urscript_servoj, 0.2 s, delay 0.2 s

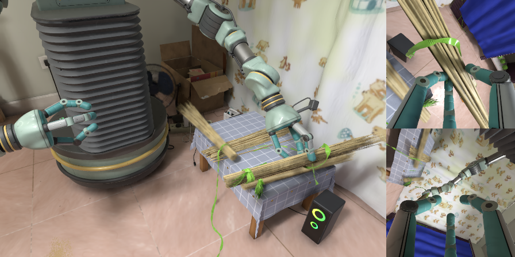R joints 29 27 -27 68 -84 97 57, 491 -93 530, -5 100 0, 1 0 100, 42, tips 0 -29 147, 25 15 147, -25 14 147. L joints 58 29 -74 37 -134 26 11, 759 376 404, 73 4 -68, 68 -12 73, 28, tips 0 41 147, 8 -10 147, -8 -10 147. Torso joints 24. Camera 1063 -102 834, -74 38 -56, 47 88 -2
servoj([0.5133, 0.4655, -0.4699, 1.1830, -1.4702, 1.6987, 1.0027]) # right
rq_move(180) # right
set_thumb([0.000, -0.029, 0.147]) # right
set_index([0.025, 0.015, 0.147]) # right
set_middle([-0.025, 0.014, 0.147]) # right
servoj([1.0136, 0.5108, -1.2874, 0.6505, -2.3450, 0.4517, 0.1923]) # left
rq_move(204) # left
set_thumb([0.000, 0.041, 0.147]) # left
set_index([0.008, -0.010, 0.147]) # left
set_middle([-0.008, -0.010, 0.147]) # left
set_torso([0.024])

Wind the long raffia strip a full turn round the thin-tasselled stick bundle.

rq_move(179) # right
set_index([0.026, 0.015, 0.147]) # right
servoj([0.9364, 0.4736, -1.2549, 0.5676, -2.3258, 0.3310, 0.1935]) # left
rq_move(231) # left
set_thumb([0.000, 0.012, 0.136]) # left
set_index([-0.005, 0.010, 0.135]) # left
set_middle([0.007, 0.008, 0.135]) # left
